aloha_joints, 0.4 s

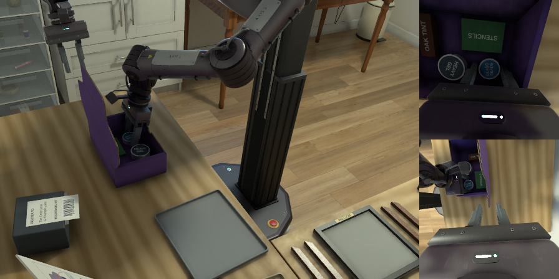R joints 86 21 -92 61 -73 16 41, 597 -58 1030, -4 37 -93, 100 1 -4, 31. L joints 54 20 -87 78 -61 -41 137, 482 47 820, 23 1 -97, 2 -100 0, 54. Torso joints 843. Base. Camera 788 1008 1623, -41 -66 -63, -88 48 7
[0.948, 0.351, -1.519, 1.359, -1.070, -0.710, 2.390, 0.49, 1.500, 0.370, -1.598, 1.062, -1.269, 0.284, 0.716, 0.29, 0.843, 0.000, 0.000, 0.000]

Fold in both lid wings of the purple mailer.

[0.971, 0.387, -1.449, 1.491, -1.236, -0.738, 2.518, 0.49, 1.500, 0.371, -1.598, 1.063, -1.269, 0.283, 0.717, 0.29, 0.843, 0.000, 0.000, 0.000]
